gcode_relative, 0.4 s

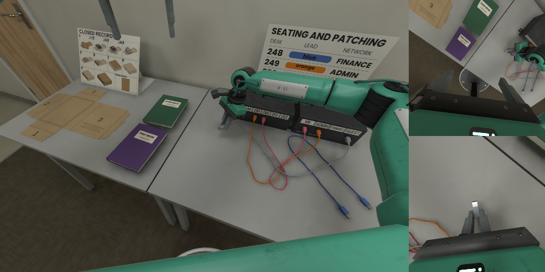R 629 -159 75, -9 25 -96, 94 34 0, 13. L 574 70 453, 0 0 -100, 0 -100 0, 110. Base. Camera 134 -11 583, 66 -8 -75, -12 -99 0

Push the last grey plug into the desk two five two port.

T1 G91 G1 X-12.5 Y-34.7 Z-1.4 A-0.3 B-0.1 C34.0 S0.0
